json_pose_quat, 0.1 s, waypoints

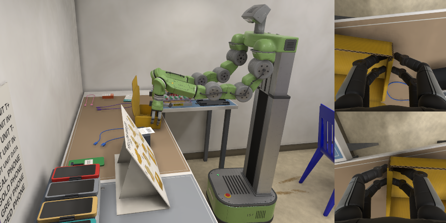R 654 -75 839, 0 -2 -100, 3 100 -2, 4, tips 19 -9 142, 18 10 142, -18 8 142, -18 -11 143. L 680 156 845, 14 0 -99, -1 100 0, 10, tips 18 14 143, 18 -12 144, -18 -16 145, -18 9 142. Base. Camera 745 1593 1464, -9 -93 -35, -100 9 3
{"right": {"position": [0.654, -0.075, 0.839], "rotation": [0.001, -0.015, -1.000, 0.012], "gripper": 0.004, "thumb": [0.019, -0.009, 0.142], "index": [0.018, 0.010, 0.142], "middle": [-0.018, 0.008, 0.142], "ring": [-0.018, -0.011, 0.143]}, "left": {"position": [0.680, 0.156, 0.845], "rotation": [0.070, -0.006, 0.998, -0.002], "gripper": 0.010, "thumb": [0.018, 0.014, 0.143], "index": [0.018, -0.012, 0.144], "middle": [-0.018, -0.016, 0.145], "ring": [-0.018, 0.009, 0.142]}, "base": [0.000, 0.000, 0.000]}

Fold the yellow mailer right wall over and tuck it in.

{"right": {"position": [0.653, -0.077, 0.837], "rotation": [0.001, -0.011, -1.000, 0.017], "gripper": 0.000, "thumb": [0.018, 0.002, 0.136], "index": [0.018, -0.011, 0.132], "middle": [-0.018, -0.011, 0.131], "ring": [-0.018, 0.014, 0.128]}, "left": {"position": [0.692, 0.158, 0.847], "rotation": [0.122, -0.003, 0.993, -0.001], "gripper": 0.000, "thumb": [0.019, 0.009, 0.142], "index": [0.018, -0.002, 0.140], "middle": [-0.018, -0.002, 0.140], "ring": [-0.018, 0.002, 0.139]}}
